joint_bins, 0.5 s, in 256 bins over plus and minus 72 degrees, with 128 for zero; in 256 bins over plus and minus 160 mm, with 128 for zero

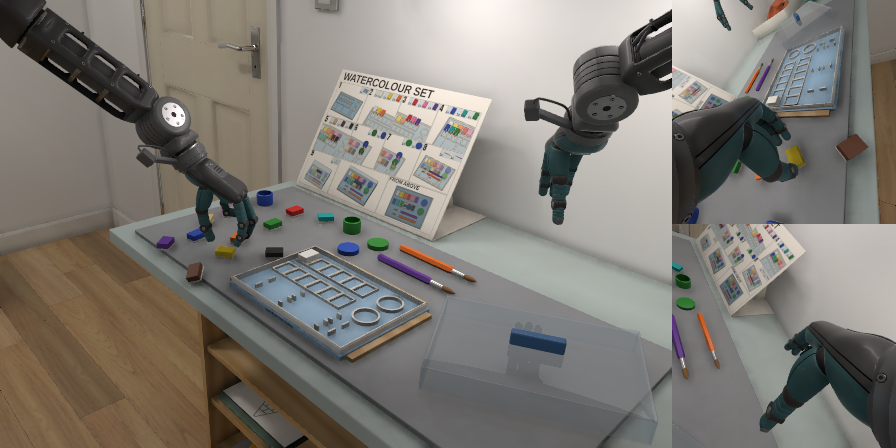R joints 3 84 -66 130 -14 -42 91, 286 -309 179, -1 0 -100, 99 14 -1, 96, tips 15 -12 123, 21 106 124, 4 106 125, -13 107 122. L joints 7 62 -68 102 82 -21 -66, 237 229 50, 0 1 -100, -17 98 1, 37, tips 15 -21 125, 24 -73 126, 6 -73 125, -10 -40 66. Torso joints 556. Base. Camera -618 -257 507, 87 28 -41, 32 -95 3

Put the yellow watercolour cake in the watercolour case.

128 128 128 128 128 128 128 255 128 128 128 128 128 128 128 128 128 128 128 128 127 123 128 121 134 129 119 98 128 128 128 128 128 128 128 128 128 128 128 128 128 128 128 128
